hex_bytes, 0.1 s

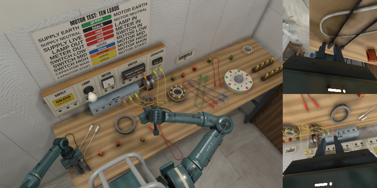R 10 1045 578, -27 82 50, -87 1 -49, 26. L -350 1271 348, 37 83 -43, 76 -1 65, 26. Base. Camera 1288, -1 83 56, 100 1 0

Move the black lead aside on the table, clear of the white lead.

800800800800800800C2C7F5808822800800800C2D800800800
